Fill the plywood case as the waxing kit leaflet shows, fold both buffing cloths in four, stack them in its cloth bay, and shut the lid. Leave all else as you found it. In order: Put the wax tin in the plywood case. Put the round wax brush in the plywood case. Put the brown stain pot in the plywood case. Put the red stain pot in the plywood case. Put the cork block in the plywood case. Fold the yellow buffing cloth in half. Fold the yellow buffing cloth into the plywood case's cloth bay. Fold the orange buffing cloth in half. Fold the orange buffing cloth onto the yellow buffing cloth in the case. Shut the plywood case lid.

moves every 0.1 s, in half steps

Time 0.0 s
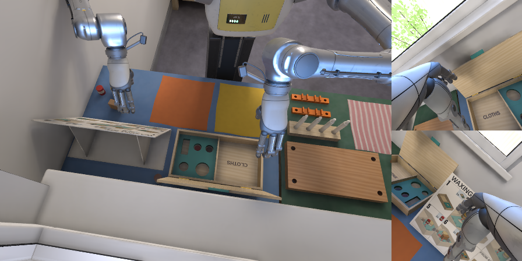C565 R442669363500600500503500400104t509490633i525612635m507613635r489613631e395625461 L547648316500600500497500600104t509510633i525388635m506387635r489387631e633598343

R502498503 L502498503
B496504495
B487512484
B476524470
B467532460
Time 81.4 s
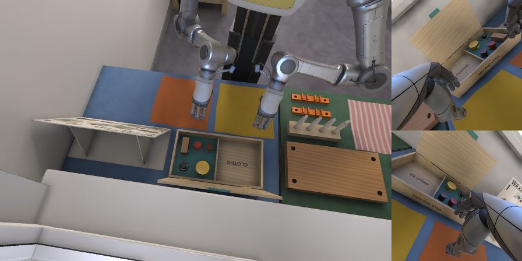C565 R509701370497600501470500405072t511507634i525595635m507595635r489595632e490681469 L564700358500600500531500595051t513483634i525416635m506416635r489415632e660662383

R533500565500508487500e529496565 L485506514500506500500
R518500536 L491502508
hold
hold
hold
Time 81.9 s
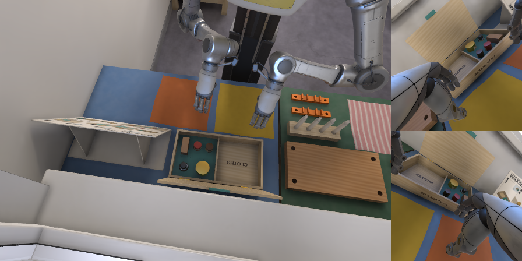C565 R512701377501600501468501405072t511507634i525595635m507595635r489595632e493681478 L562701359500600500533500594051t513483634i525416635m506416635r489415632e658663383

B499500502
B491499513
B479498530
B469497546
B464497553
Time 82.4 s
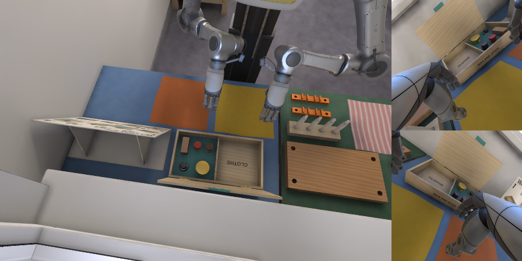C565 R520701380501600501475502403072t511507634i525595635m507595635r489595632e494681480 L572701366500600501525499597051t513483634i525416635m506416635r489415632e666663398

B466497550
R499500499 L499500499 B474498538
B487499520
hold
hold
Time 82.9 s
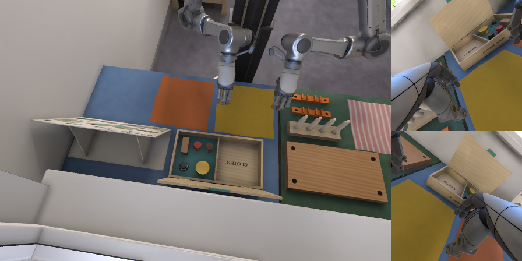C565 R533701387500600501486501401072t511507634i525595635m507595635r489595632e495681482 L586700380500600500514500599051t513483634i525416635m506416635r489415632e675663421

hold
hold
hold
hold
hold
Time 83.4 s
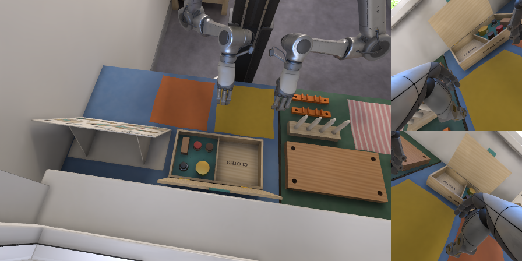C565 R533701387500600501486501401072t511507634i525595635m507595635r489595632e495681482 L585700379500600500514500599051t513483634i525416635m506416635r489415632e675663421

hold
R499526501t500502500i500497500m500497500r500498500 L499526501
R500554503t501506500i500495500m500494500r500495500 L498554504
R498578504499500501500t501509500i500495500r500491500 L497578505e499508520
R499586501t501504500i500495500m500495500r500496500 L498586504e496508517
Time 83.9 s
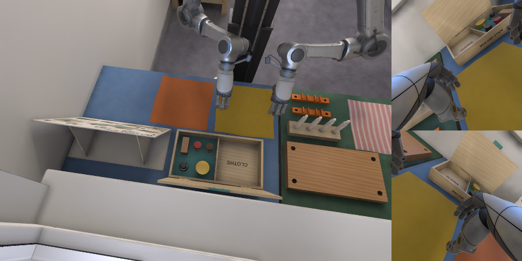C565 R532711386500600501486501401062t512512634i525590635m507590635r489591632e493680485 L585711379500600500514500599051t513483634i525416635m506416635r489415632e675664423

R499572501497500500500t501504500i500495500m500495500r500495500 L499574501e495508515
R499552501t500499500i500499500m500499500 L499552501e494506511
R500536503t501511499i500495500m500497499 L500536503e495504507
R498526504t500501500i500499500m500498500 L500524503
R500512503t500502500m500499500 L500512503
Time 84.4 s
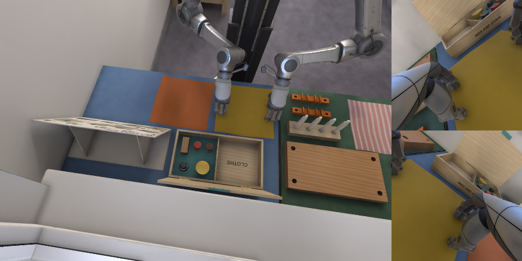C565 R532725386500600500486500401050t513519634i525584635m507585635r489586632e492680487 L585725379500600500514500599051t513483634i525416635m506416635r489415632e674665426

Ri499500500m500499500 L500504503
Rt500498500i500500501 Lm501499501
R499504501i500499500
Rt500501500i500499500r500498499 Lt501497500i500501501m500501501r500502500
Rt501504501i500496500m500496501r500495499 Lt501494500i500505500m500504500r500505500
Rt501504500i500495500r500495500 Lm500505500r500505500
Rt501504500m500496500r500495500 Lt501495500i500506500m500505500r500505500
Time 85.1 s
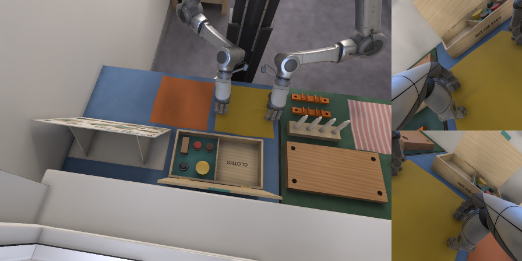C565 R532725386500600500486500401046t513519634i525581636m507582635r489582631e492680487 L585725379500600500514500599045t514480634i525419635m507419635r489419632e674665426

Rt501505500i500495500m500495500r500495500 Lt501495500i500505500m500505500r500505500
Ri500495500m500495500r500495500 Li500505500m500505500r500505500
Rt501504500i500495500r500495500 Lt501495500i500505500m500505500r500505500
Rt501505500i500495500m500495500r500495500 Lt501495500i500505500m500505500r500506500
Ri500495500m500495500r500495500 Lt501495500i500505500m500505500r500506500
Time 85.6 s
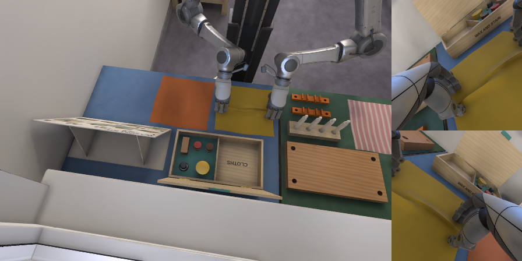C565 R532725386500600500486500401035t514524634i525575635m507576635r489574631e492680487 L585725379499600500514500599034t514475635i525425635m507426635r489426632e674665426

Rt501505500i500495500r500495500 Lt501494500i500505500m500505500r500506500
Rt501505500i500495500m500495500r500495500 Lt501494500i500505500m500505500r500506500
Rt501505500i500495500m500495500r500495500 Lt501494500i500505500m500505500r500506500
Rt501505500i500495500r500495500 Lt501493500i500505500m500505500r500506500
Rt501505500i500495500m500495500r500495500 Lt501493499i500505500m500505500r500506500
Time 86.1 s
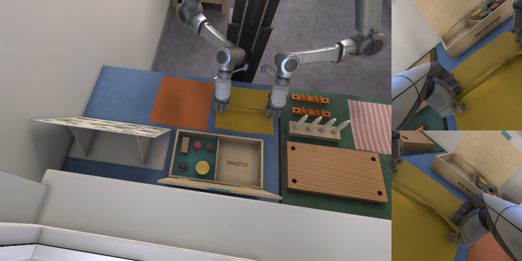C565 R532725386500600500486500401024t515529634i525568635m507569635r489567631e492680487 L585725379500600500514500599023t515471635i525432635m507433635r489435632e674665426

Rt501505500i500495500m500495500r500495500 Lt501492499i500505500m500505500r500506500
Rt501506500i500495500r500495500 Lt501493499i500505500m500505500r500506500
Rt501506500i500495500m500495500r500495500 Lt501495500i500505500m500505500r500506500
Rt501506500i500495500m500495500r500495500 Lt501496500i500505500m500505500r500506500
Rt501506500i500495500m500495500r500495500 Lt501496500i500505500m500505500r500506500
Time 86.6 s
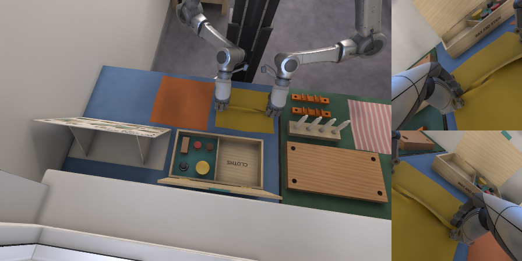C565 R532725386500600500486500401009t516535635i525560636m507561635r489559631e492680487 L585725379499600500514500599005t516462634i525440635m507442635r489445632e674665426

Rt501507500i500494500m500495500r500495500 Lt501495500i500505500m500505500
Rt501507500i500494500m500495500r500495500 Lt501495500i500505500m500505500
Rt501508500i500493499m500495500r500495500 Lt501494500i500506499m500505500
Rt501503499m500494500 Lt501495499i499503499m500502499
Rt501507498m500498499 Lt501489497i498506498m500504498
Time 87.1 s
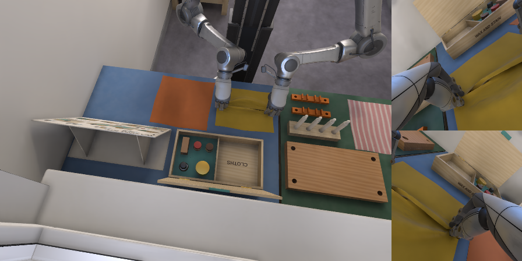C565 R532725386500600500486500401000t516539636i526554636m507556636r489552632e492680487 L584725379500600500514500599000t516462636i526445636m507445636r489449632e673665426

Rt502512496i498495498m499497498 Lt502484495i498508497m499506497
Rt502517495i498493497m499497497 Lt502483495i498509497
Rt502519495i498492497m499495498 Lt502483495
Rt502518495 Lt502483495
Rt502518495 Lt502483495
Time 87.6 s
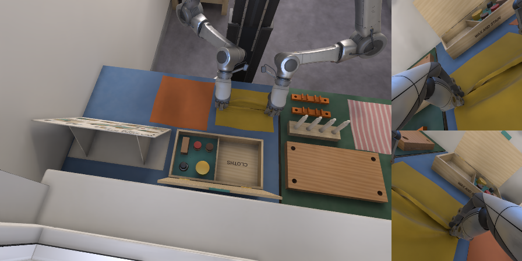C565 R532725386500600500486500401000t517540636i526554636m506555636r489551631e492680487 L584725379499600500514500599000t517461636i525445636m506445636r489449632e673665426

Rt502517495 Lt502483495
R499504501t502518495 L503504500t502483495
R496486493t502518494 L500486492t502483495
R495466483t502518494 L500466482t502483495
R496454477t502517494i497491496 L496454477t502484495i498509497
R495456480t502517495m500495498e497502470 L497456481t502484495e497492473
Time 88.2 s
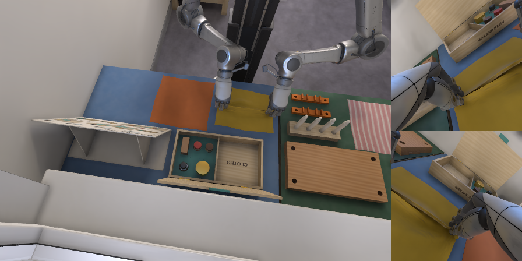C565 R532719383500600500486500401000t517541636i527554636m506555636r489551631e493680484 L584719375500600500514500599000t517460636i525445636m506445637r489449632e673665424

R496472490t502517495 L498472489t502484495m500507497
R499490499t502516495 L499490499t502483495
Rt502516494 Lt502483495
Rt502516494 L500498503t502483495
Rt502516494 Lt502483495
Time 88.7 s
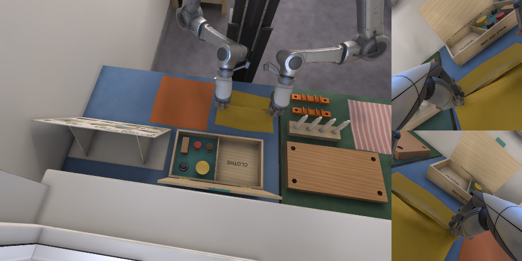C565 R532716381500600500486500401000t517542635i527554636m506555636r489551631e492681482 L584716374500600500514500599000t517460636i525446636m507445637r489449632e673664421

Rt502516495 Lt502483495
Rt502516495 Lt502483494
R500500500t502516495 L501500501t502483494
Rt502516495 Lt502483494
Rt502516495 Lt502483495m499508497
Rt502516495 Lt502483495
Rt502516495 Lt502483495
Rt502516495 Lt502482494
R499498501t502516495 L500498500t502482494m500507496
R496486487t502516495 L497486484t502482494
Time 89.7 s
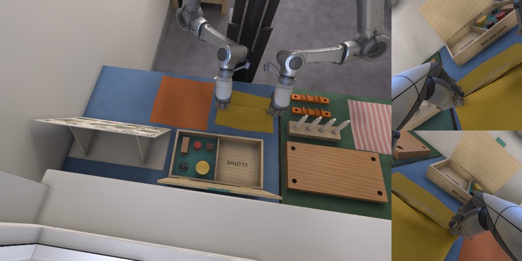C565 R532716381500600500486500401000t517542636i527554636m506555636r489551631e492681481 L584716374500600500514500599000t517461636i525446636m506446637r489449632e674664421

R494468463t502516495 L495468461t502482494
R492454440t502516495e481502418 L492454440t502482494
R492442424500502500500t502516495e471498395 L492442424t502482494
R489434424t502516495e485494396 L490434423t502482494
R490428429t502516494e501492405 L490428429t502482494
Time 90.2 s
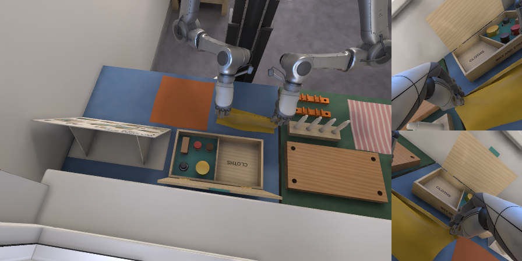C565 R529701363500600500485500401000t517542636i527554636m506555636r489551631e489681461 L582701355500600501514500599000t517460636i525446636m507446637r489449632e671659408

R493422447t502516494e491486412 L493422447t502482494
R496416469t502516494e478480418 L498416467t502482494
R498420489t502516495e484484437 L498420486t502482494
R499432501497500500500t502516495e497490457 L499430501497500500500t502482494
R501476516496500501500t502516495 L502476517496500498500t502482494
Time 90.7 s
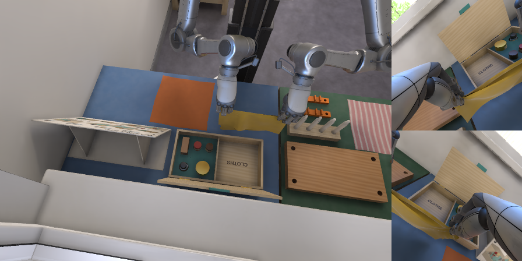C565 R529682357500600499485499401000t517542635i527554636m506555636r489551631e487677443 L582682349499600499514501599000t517460636i525446636m507446637r489449632e669653397

R504530529496500501500t502516495e504512547 L504530529494500500500t502482494
R505562541493500501500t502516495e505516578 L505562541493500501500t502482494
R506566548491500502500t502516495 L507566550493500501500t502482494
R508564557491500502500t502516495 L508564557491500502500t502482494e519522558
R508564563490500501500t502516495 L509562561489500502500t502482494
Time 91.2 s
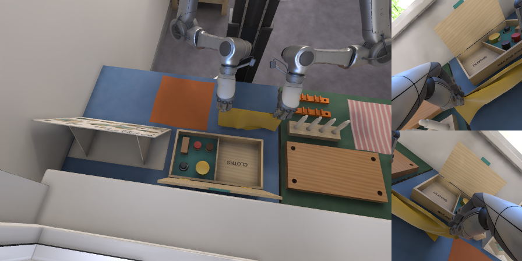C565 R531698369498600492485492401000t517542636i527554636m506555636r489551631e487680461 L583698361499600492514508599000t517460636i525446636m507446637r489449632e673659409

R509560567490500501500t502516495 L510560566489500502500t502482494
R509556570489500502500t502516495 L509558570490500501500t502482494
R510554571489500502500t502516495 L510556571490500501500t502483494e516514566
R510554571487500501500t502516495 L511554573489500502500t502483494e518510562
R510550569489500499500t502516495 L510548569489502502500t502482494
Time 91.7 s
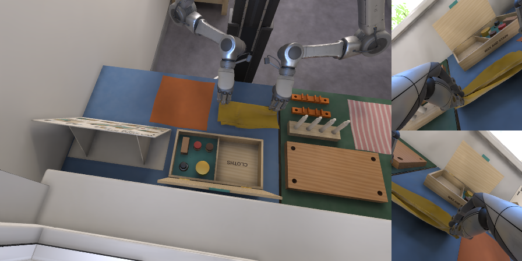C565 R533712385497598482485482403000t517542636i527554636m506555636r489551631e484678487 L586712377498598482514518597000t517461636i525446636m507446637r489449632e677664427

R509542564490500501500t502516495e489482566 L509540564490502501500t502482495
R509534561490500501500t502516495 L509534561490500501500t502482495
R508532560490498501500t502516495 L509532559491500502500t502482495
R507528558491498502500t502516494 L508528557491500502500t502483494e509500543
R506522551491500502500t502516494 L508522551491500502500t502483494i498510496e507500534
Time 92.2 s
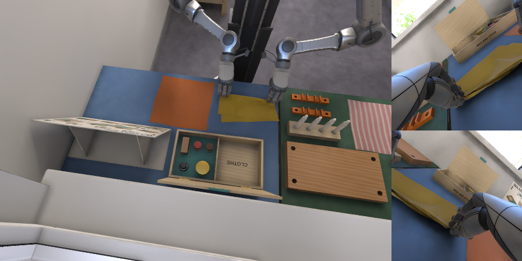C565 R536722402496596473486472405000t517542636i527554636m506555636r489551631e483673504 L588722394496596472514528595000t517460636i525445636m507445637r489449632e679665442

R504516534t502516494 L505514536t502483494e504500523
R501508516497500500500t502516495 L502506514497500500500t502482494
Rt502516495 Lt502482495
Rt502516495 Lt502482495i497508497
R499498499t502516495 Lt502482495
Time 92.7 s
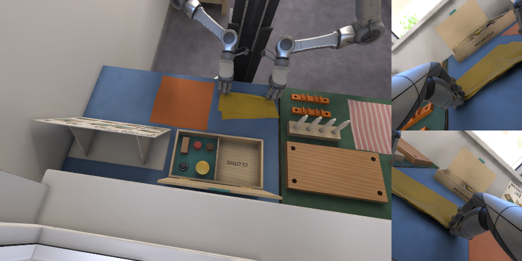C565 R536723405496595470486470406000t517542636i527554635m506555636r489551631e482671507 L588723397496595471514530594000t517460636i526446636m507445637r489449632e679665445

R498484491504500499500t502516495 L500484492504500499500t502482494
R495462480511500498500t502516495 L498464480511500498500t502482494i497509496
R493450468514500498500t502516495 L496450469514500498500t502482494
R494446463514500498500t502516495e508518455 L494446463516500497500t502482494e497496460
R492446458514500498500t502516495e509522444 L491446457516500497500t502482494e492498449
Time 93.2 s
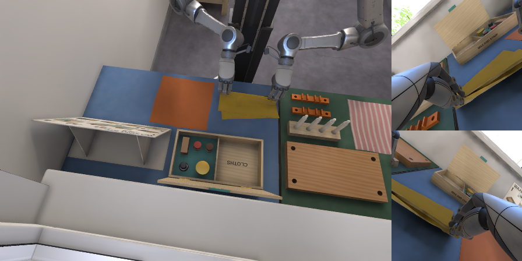C565 R535714399497598479486479403000t517542636i527554636m506555636r489551631e484674501 L588714392497598480514520597000t517460636i527446635m507445637r489449632e680664439

R491450454517500498500t502516495e513524437 L491450454514500498500t502482494e487498447
R491456454514500498500t502516495e514522431 L493456453513500496500t502482494e486498448
R493460453511500498500t502516495 L493460453511498498500t502482494e482498449
R491464454510498499500t502516495 L491464454509496498500t502482494e481498452
R493468456508496500500t502516494 L491468457507496499500t502482494
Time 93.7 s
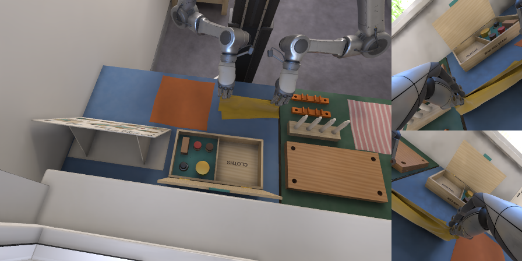C565 R533702386499600493487493401000t517542636i527554636m506555636r489551631e487679484 L585702378499600493513507599000t517460636i527446635m507445637r489449632e676664426

R494474460506494500500t502516494 L496474463504496499500t502482494
R498482464503494500500t502516494 L502482472503494497500t502482494
R503488468501494499500t502516495 L507488483501492499500t502482494
R506494471500492500500t502516495 L509492492500492500500t502482494
R509496474499492501500t502516495 L510496496500492500500t502482494
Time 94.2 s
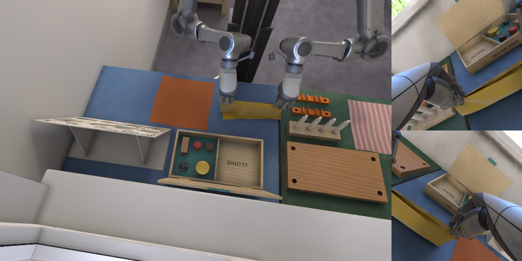C565 R534699376500600495493495400000t517542635i527554636m506555636r489551631e487680471 L587699372500600495507505600000t517460636i527446635m507445637r489449632e673664421

R510496475500492500500t502516495 L510498496500492500500t502482494
R509498474500492500500t502516495 L511498498499492499500t502482494
R509498474500492500500t502516495 L511498498499490499500t502482494
R508498476499492499500t502516495 L510500499500492500500t502482494
R508500482499492499500t502516495 L508502500500494500500t502482494
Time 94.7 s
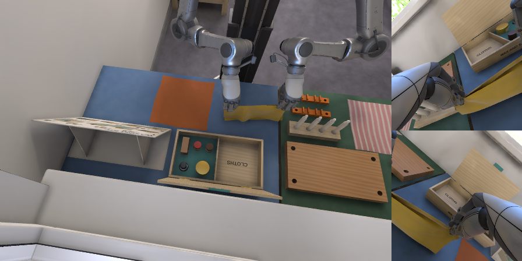C565 R537699369500600495501495400000t517542636i527554636m506555636r489551631e487680463 L590699371500600495499505600000t517460636i527446635m507445637r489449632e673664422

R505506493t502516495 L505506503t502482494
R501510504t502516495 L502510509t502482494
R498514515497500500500t502516495 L499514514t502482494e503502506
R497518524t502516494e487500525 L500516518497500500500t502482494e504502510
R497522530496500501500t502516494 L500520524494498500500t502482494e505504520
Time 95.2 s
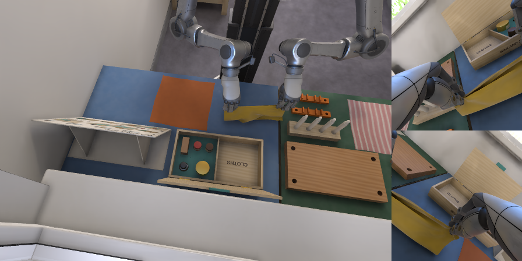C565 R537703371500600494502494400000t517542636i527554636m506555636r489551631e486680465 L590702374500600494498506600000t517460636i527446635m507445637r489449632e674665425

R498522534493500501500t502516494 L498524528494500500500t502482494
R499526538492500500500t502516495 L498526531493500501500t502482494
R499530541492500500500t502516495 L499528535490500501500t502482494
R498534542489500499500t502516495 L501532540489500499500t502482494
R498536542487500501500t502516495 L500538543489500499500t502482494
